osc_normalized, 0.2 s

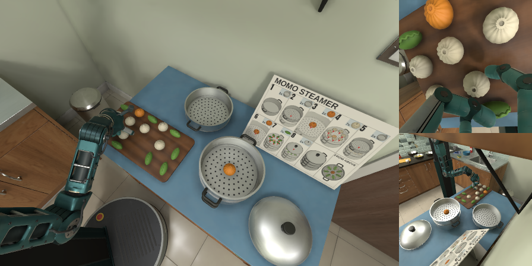R 318 339 48, 11 29 -95, -33 -89 -31, 58, tips 0 29 106, 35 20 152, -36 21 152. Base. Camera 437 -174 739, 23 44 -87, 90 -44 1

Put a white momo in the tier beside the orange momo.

[0.001, 0.001, -0.055, 0.000, 0.000, 0.000, 0.22, 0.000, 0.000, 0.000, 0.000, 0.000, 0.000, 0.000, 0.000, 0.000, 0.000, 0.000, 0.000]
